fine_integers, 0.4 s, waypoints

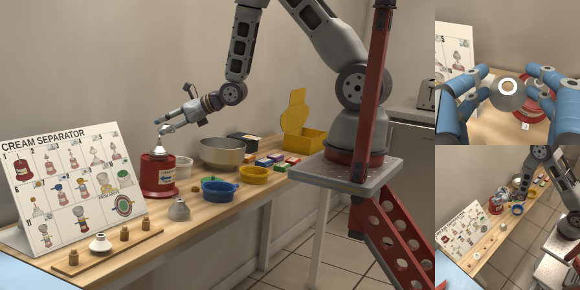R 756 62 260, 83 22 -52, 25 -97 -1, 48, tips 18 -32 147, 18 32 147, -18 34 147, -18 -34 147. Base. Camera -212 1382 624, 49 -84 -25, -85 -52 8
75550,6190,25965,-26102,-3257,-14659,4804,1842,-3195,14686,1842,3209,14673,-1842,3415,14679,-1842,-3393,14668,0,0,0

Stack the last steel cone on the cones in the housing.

80669,117,24872,-27299,-264,-15309,4842,1842,-3188,14702,1842,3240,14693,-1842,1615,14277,-1842,-1690,14369,-3,-7,0
